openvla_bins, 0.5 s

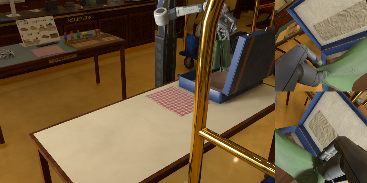R 570 -357 1877, 5 86 50, 93 14 -33, 3, tips 17 31 124, 22 49 125, 6 49 125, -13 48 122, -27 84 110. L 656 -429 2024, -4 93 37, -83 -24 51, 3, tips 16 -39 123, 23 -55 127, 4 -60 123, -13 -51 122, -28 -87 110. Base. Camera 866, -2 -90 -43

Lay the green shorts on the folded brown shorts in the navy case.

128 128 128 128 128 128 0 128 128 128 128 128 128 128 128 128 128 128 128 128 128 128 128 128 128 128 128 128 0 128 128 128 128 128 128 128 128 128 128 128 128 128 128 128 120 150 130
